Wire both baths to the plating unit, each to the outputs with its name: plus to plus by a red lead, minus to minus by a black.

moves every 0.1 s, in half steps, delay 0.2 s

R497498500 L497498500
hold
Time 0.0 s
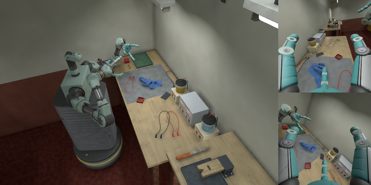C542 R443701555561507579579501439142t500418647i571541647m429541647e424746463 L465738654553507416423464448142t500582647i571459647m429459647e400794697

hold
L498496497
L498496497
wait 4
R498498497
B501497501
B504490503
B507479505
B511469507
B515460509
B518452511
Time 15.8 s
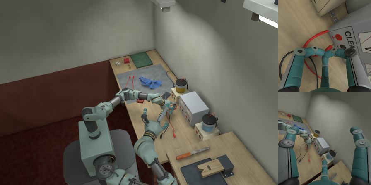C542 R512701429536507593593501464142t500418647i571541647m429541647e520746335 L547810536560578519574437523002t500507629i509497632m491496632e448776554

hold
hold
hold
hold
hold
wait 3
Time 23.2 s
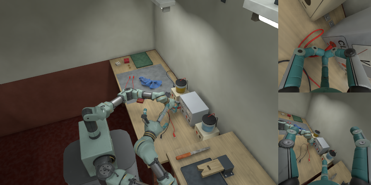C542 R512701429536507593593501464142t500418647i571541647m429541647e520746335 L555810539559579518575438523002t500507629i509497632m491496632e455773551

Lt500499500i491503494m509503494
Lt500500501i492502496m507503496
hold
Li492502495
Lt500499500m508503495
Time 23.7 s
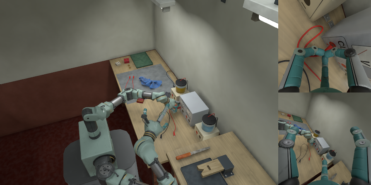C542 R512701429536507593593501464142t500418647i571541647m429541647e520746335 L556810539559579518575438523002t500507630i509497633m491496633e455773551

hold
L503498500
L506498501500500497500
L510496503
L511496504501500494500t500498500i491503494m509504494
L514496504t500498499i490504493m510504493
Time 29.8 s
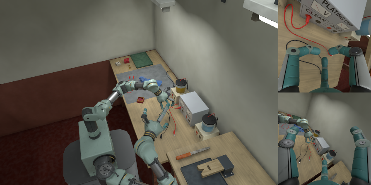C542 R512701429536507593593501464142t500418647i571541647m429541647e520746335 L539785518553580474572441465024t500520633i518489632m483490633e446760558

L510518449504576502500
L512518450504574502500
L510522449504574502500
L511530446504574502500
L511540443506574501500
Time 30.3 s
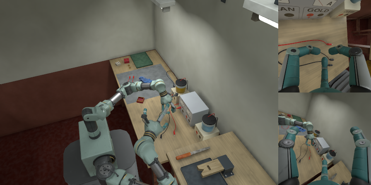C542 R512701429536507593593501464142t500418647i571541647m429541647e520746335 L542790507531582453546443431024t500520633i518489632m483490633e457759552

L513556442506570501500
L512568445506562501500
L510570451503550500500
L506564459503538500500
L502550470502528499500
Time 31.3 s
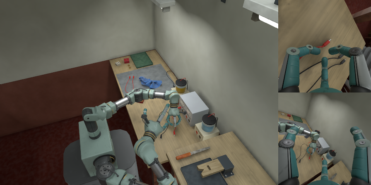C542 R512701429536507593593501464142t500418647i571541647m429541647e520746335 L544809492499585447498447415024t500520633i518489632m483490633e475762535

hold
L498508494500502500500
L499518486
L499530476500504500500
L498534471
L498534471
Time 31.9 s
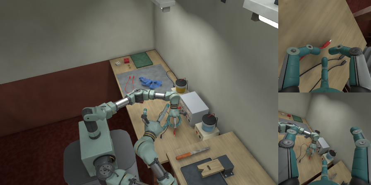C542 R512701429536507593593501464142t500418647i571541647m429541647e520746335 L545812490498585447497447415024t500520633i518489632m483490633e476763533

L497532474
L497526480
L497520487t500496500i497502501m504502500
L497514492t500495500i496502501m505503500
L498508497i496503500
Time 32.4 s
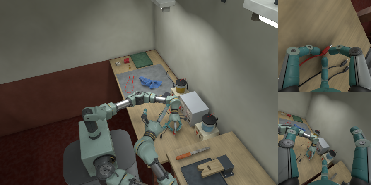C542 R512701429536507593593501464142t500418647i571541647m429541647e520746335 L545819485498585447497447415023t500519633i517490632m483490633e477767531

L497504500t500496500i495503500m505503500
Lt500496500i495503500m505503500
Lt500499500i495503500m505503500
L497500500t500501500i495503500m500500499
Lt500500499i499501499m502501498
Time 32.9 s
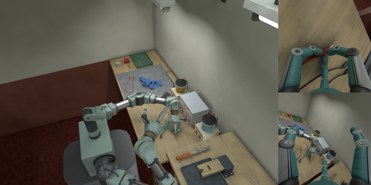C542 R512701429536507593593501464142t500418647i571541647m429541647e520746335 L545820485498585447497447415010t500514633i511494633m489494634e477768531

Lt500497498i496502496m505502496
Lt500496498i496502496m506503497
hold
Li495502497m506503497
Lt500498500i494502496m506503496
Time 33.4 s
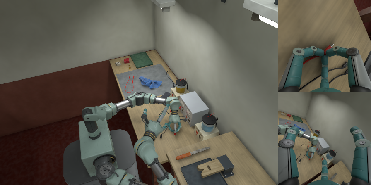C542 R512701429536507593593501464142t500418647i571541647m429541647e520746335 L545820485498585447496447415006t500512630i510495632m491495633e477768531

Lt500498500i493503496m507503495
hold
Lt500497500i492504495m508504494
Li491504493m509505493
Lt500497500i490504493m510505493
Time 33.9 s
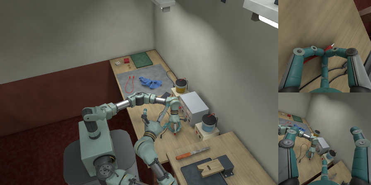C542 R512701429536507593593501464142t500418647i571541647m429541647e520746335 L545820485498585447497447415004t500509629i510496633m491496633e477768531

hold
L497494500t500500501i492502495m508503495
L497488500500502500500
L497476500t500500501
L497464500
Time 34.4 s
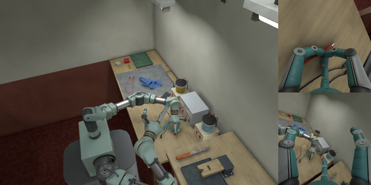C542 R512701429536507593593501464142t500418647i571541647m429541647e520746335 L545820485497585447496447415002t500508629i510497633m491497633e477768531

L496448498
L496434498
L498422497499490498500
L501416492499474498500
L502428486497454500500e481496525
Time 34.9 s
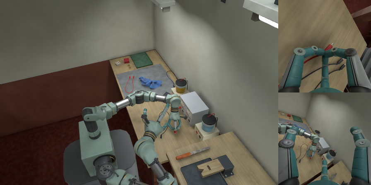C542 R512701429536507593593501464142t500418647i571541647m429541647e520746335 L545810485498585447497447415002t500508629i509497633m491497633e477763532

L504450479494440499500
L504472476494430499500
L506486475493426498500
L506492472495424497500
L508494471495422497500
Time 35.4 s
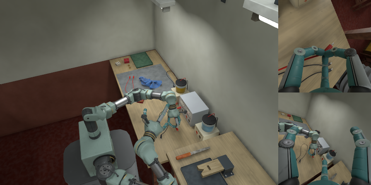C542 R512701429536507593593501464142t500418647i571541647m429541647e520746335 L547800481520584449529445422002t500508629i509497633m491497633e471765539

L508494471495422497500
L507494469495422497500
L507494469495422497500
L508494468495424497500e522514473
L509496470496424495500e532510462
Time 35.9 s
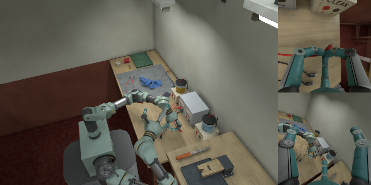C542 R512701429536507593593501464142t500418647i571541647m429541647e520746335 L549800476546582465564442449002t500508629i509497633m491497633e470769539

L509496470496422495500t500498500i491503494m509504494e541500452
L511496469498422494500t500497499i490503493m510504493e549470449
L511494469498422494500m511504492e557440440
L518500471499422493500i489504493m511505492e559422433
L527512476501424494500e564416414
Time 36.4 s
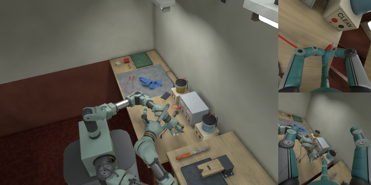C542 R512701429536507593593501464142t500418647i571541647m429541647e520746335 L552800470560580493579439491001t500507630i509497633m491497633e478766531

L543528487501436494500e554438417
L557544501500456497500e541462429
L561548513500476497500e524488453
L558542518e517494466
L548524519t500497499e513494474
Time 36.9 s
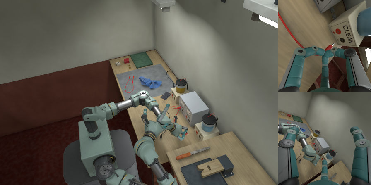C542 R512701428536507593593501464142t500418647i571541647m429541647e520746335 L562806468560578518575437522001t500507630i509498633m491497633e488754516

L537510514e509492483
L527502509e506494485
L518498506i490503493m510504493e507496489
L511498504e503494490
hold
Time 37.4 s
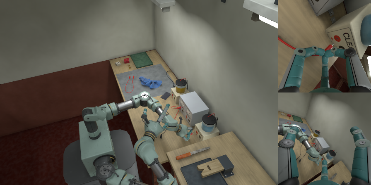C542 R512701428536507593593501464142t500418647i571541647m429541647e520746335 L570810471560577519574437522001t500507630i509497633m491497633e489752513

hold
hold
hold
hold
hold
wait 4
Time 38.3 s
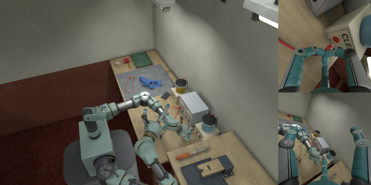C542 R512701428536507593593501464142t500418647i571541647m429541647e520746335 L571810471561577519574437522001t500507630i509497633m491497633e489751512

L501498504498500504500
L506500508498502507500
L512500509
L513500507
L512498506
L511498504
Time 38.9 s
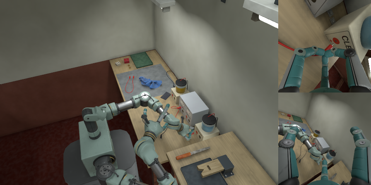C542 R512701428536507593593501464142t500418647i571541647m429541647e520746335 L572811472558579518576439522001t500507630i509497633m491497633e490752512

L508496504
L508496504
L508496504
L509498505
hold
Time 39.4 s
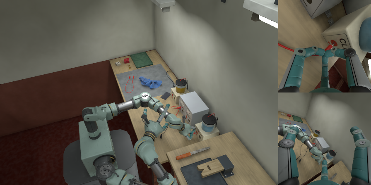C542 R512701428536507593593501464142t500418647i571541647m429541647e520746335 L575810473558579517576439522001t500507630i509497633m491497633e490752511

hold
hold
hold
hold
hold
hold
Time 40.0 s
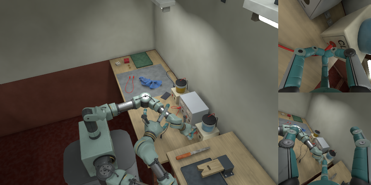C542 R512701428536507593593501464142t500418647i571541647m429541647e520746335 L576811473558579517576439522001t500507630i509497633m491497633e490753510

hold
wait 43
L501496502
L505496503500500497500
L509496505501500494500
L512496506502500493500i489504492m511505492
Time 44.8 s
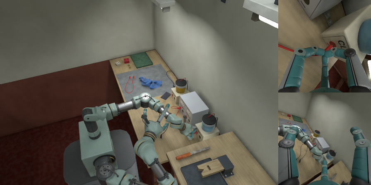C542 R512701428536507593593501464142t500418647i571541647m429541647e520746335 L576811473558579517576439522001t500507630i509497633m491496633e490753510

L512498506m512506492
L513498507501500494500
L513498507t500497499i488505492
L512496506
L509496505
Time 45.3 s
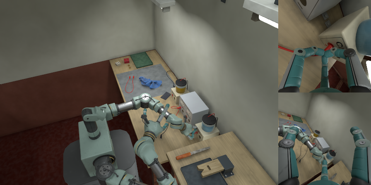C542 R512701428536507593593501464142t500418647i571541647m429541647e520746335 L578811474561577518574437522001t500506630i509496633m492496634e491754510

Lt500497498
Lm512507491
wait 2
L504498505
L500498503
L496498501
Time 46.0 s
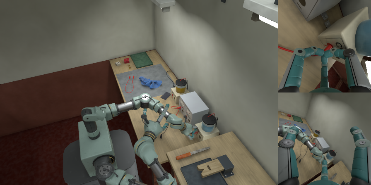C542 R512701428536507593593501464142t500418647i571541647m429541647e520747335 L578810474561577518574437522001t500506630i509496634m492495634e491754510

L493498501
hold
hold
hold
L496496501
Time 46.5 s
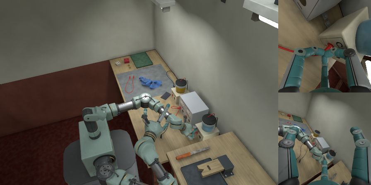C542 R512701428536507593593501464142t500418647i571541647m429541647e520746335 L578811474561577518574436522001t500507630i509497634m492496634e490754510

Lt500498499i491503493m510504493
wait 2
Lt500499499i492502494m508503494
Lt500505501i498498497m501499497
Lt500511502i505494498m494495498
Lt500513503i508493499m491493499
Lt500511502i509492500m491493500
Lt500505501i508494501m494496501
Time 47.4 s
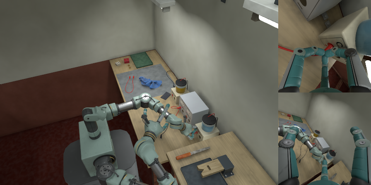C542 R512701428536507593593501464142t500418647i571541647m429541647e520746335 L578811474561577518574436522008t500513631i511495632m490494632e490754511

L498496501t500502500i505495500m498499500
Li503497500
Li499500500
Lt500502501i498502500
L498494501
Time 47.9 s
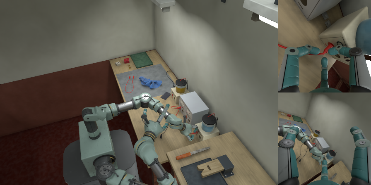C542 R512701428536507593593501464142t500418647i571541647m429541647e520746335 L577810473561577518574436522024t500519632i518489632m483490632e490753511

L497492502
L496486501t500503501i499501500
L490478500
L483470498t500503501
L475462494
L471458492t500499500
L471460492
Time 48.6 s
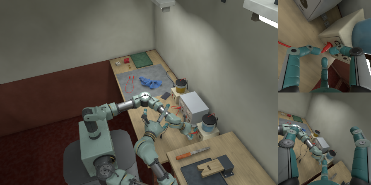C542 R512701428536507593593501464142t500418647i571541647m429541647e520746335 L575806473561577518574436522026t500522633i518490632m483490632e490750512

L475468494
L483476498t500499500
L489486499
L494490499
hold
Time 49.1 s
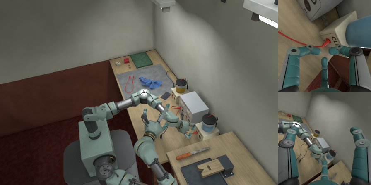C542 R512701428536507593593501464142t500418647i571541647m429541647e520746335 L571801472561577518574436522024t500520633i517490632m483490632e489746514

hold
hold
L486480498
L472462494
L456436489
L443420486500504500500
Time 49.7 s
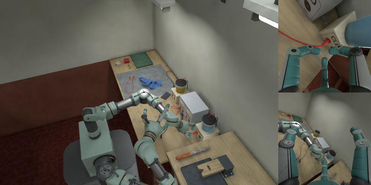C542 R512701428536507593593501464142t500418647i571541647m429541647e520746335 L570799471561577518574436522024t500520633i517490632m483490632e488744514

L427412488500516500500
L417416494500532503500
L420442505501552504500
L428472516499566506500
L439498523499574506500
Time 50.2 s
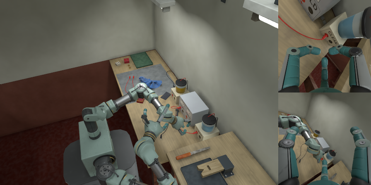C542 R512701428536507593593501464142t500418647i571541647m429541647e520746335 L558784469563577511576436514024t500520633i517490632m483490632e482733523

L447512526499578506500
L450516527501578504500
L453518527501580504500
L453518527502580503500
L454518526502580503500
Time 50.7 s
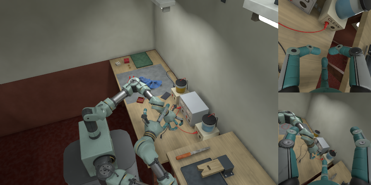C542 R512701429536507593593501464142t500418647i571541647m429541647e520746335 L546784472557580480575440473024t500520633i517490632m483490632e468740541

L454518526502580503500
L456518525502580503500
L456520525502580503500
L455520523504580502500
L453528524504580502500
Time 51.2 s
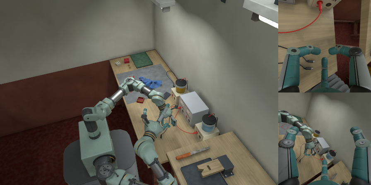C542 R512701429536507593593501464142t500418647i571541647m429541647e520746335 L536789477535582455550443435024t500520633i517490632m483490632e461745549

L450538524506580501500
L450554524506574501500
L450568521504568499500
L456572519503556500500
L462566517503544500500
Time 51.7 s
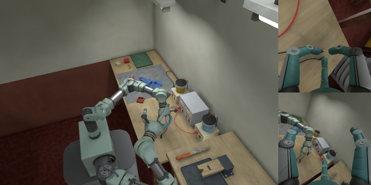C542 R512701429536507593593501464142t500418647i571541647m429541647e520746335 L526797482506584446510446416024t500520633i517490632m483490632e461749549

L471552512503532500500
L479536509502522499500
L488520504
hold
L496502501
